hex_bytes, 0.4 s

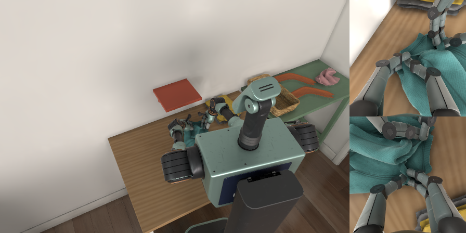R 151 1276 1085, -29 95 8, -9 -10 99, 0, tips 0 -10 145, 12 5 146, -12 5 147. L 62 1276 1099, 39 68 62, 71 20 -67, 0, tips 0 1 144, 12 -3 147, -12 -15 145. Base. Camera 1297, -2 74 68, 100 3 0

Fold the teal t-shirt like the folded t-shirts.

8437E66AE77E8F67A5FFF8008008008008008008008008008B27E36DF8378CF848FFF800800800800800800800800800800800800
